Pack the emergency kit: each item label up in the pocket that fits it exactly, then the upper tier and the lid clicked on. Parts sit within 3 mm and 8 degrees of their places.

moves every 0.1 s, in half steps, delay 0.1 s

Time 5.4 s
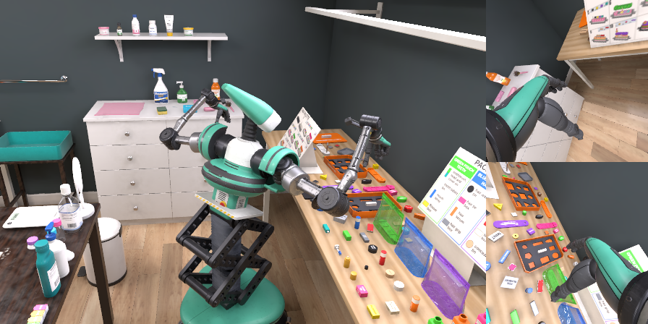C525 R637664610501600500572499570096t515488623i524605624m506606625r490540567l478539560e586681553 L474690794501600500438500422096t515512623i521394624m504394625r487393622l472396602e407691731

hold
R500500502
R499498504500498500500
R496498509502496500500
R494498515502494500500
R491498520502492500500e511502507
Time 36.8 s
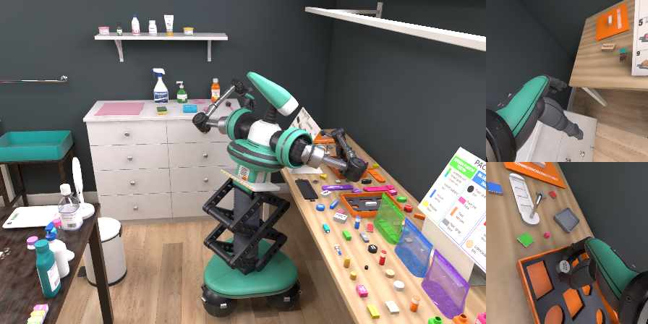C525 R651733768502600500564499576023t514528624i524566625m506564626r490543556l478542551e639701665 L515690858500600500430500428096t515512623i521394624m504394625r487393622l472396602e443691802

Rt500499500i500502500m500502500
Rt500498500i500503500m500503500
Rt500498500i500503500m500503500
R500500500t500497500m500503500
Ri500501500m500503500r500499502l500499501
hold
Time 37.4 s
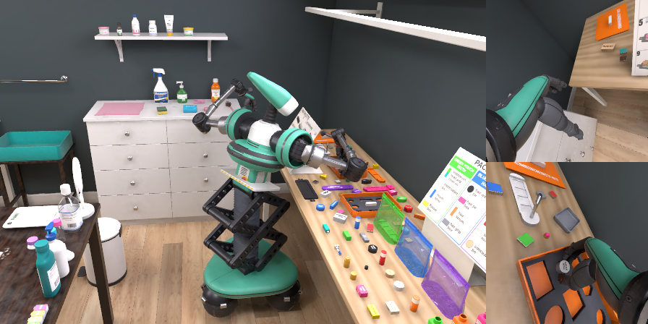C525 R651733768502600500564499577030t514524624i524570625m506569626r490543556l478542551e639702665 L515690858500600500430500428096t515512623i521394624m504394625r487393622l472396602e443691802

Ri500499500
R500488500t501500500r500500502l501500501
R500466500l501500502
R501444496
R505428489500504500500i500501500r500500502
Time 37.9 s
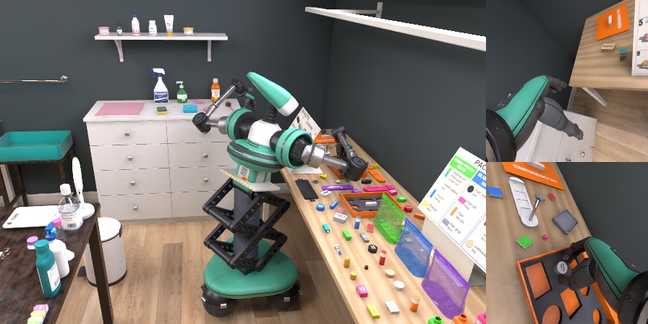C525 R651731768502600500564499577031t515523624i524569625m506570626r490542559l478541553e639701666 L515690858500600500430500428096t515512623i521394624m504394625r487393622l472396602e443691802

R515428463500514500500l500499502e507466481
R527440428500526500500r500500502l501497503e502466449
R540462394500536500500r500500502l501498503
R548482376500542500500l501499503
R552494369500546500500r500500502
